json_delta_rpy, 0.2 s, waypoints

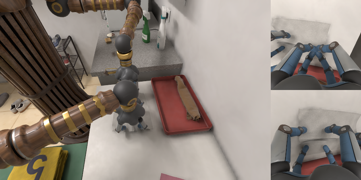R 678 -156 850, -9 21 -97, 35 92 16, 90, tips 0 -55 179, 54 0 179, 0 55 179, -55 0 179. L 614 -11 868, 10 -20 -97, -93 33 -16, 5, tips 0 15 174, 8 2 171, 1 -10 172, -10 -2 172. Base. Camera 834 -444 1419, -26 62 -74, 94 33 -5

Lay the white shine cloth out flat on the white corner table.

{"right": {"position": {"x": -0.3, "y": 0.2, "z": -4.3}, "thumb": {"thumb_x": 0.0, "thumb_y": -0.1, "thumb_z": 0.0}, "index": {"index_x": 0.1, "index_y": 0.0, "index_z": -0.1}, "middle": {"middle_x": 0.0, "middle_y": 0.5, "middle_z": -0.1}, "ring": {"ring_x": 0.3, "ring_y": 0.0, "ring_z": -0.1}}, "left": {"grip": 0.00, "thumb": {"thumb_x": 0.0, "thumb_y": -10.3, "thumb_z": -6.5}, "index": {"index_x": -10.9, "index_y": -2.3, "index_z": -7.6}, "middle": {"middle_x": -1.7, "middle_y": 14.5, "middle_z": -9.4}, "ring": {"ring_x": 15.2, "ring_y": 2.1, "ring_z": -9.8}}, "base": {"forward": -0.1, "left": 0.0, "turn_left": 0.0}}
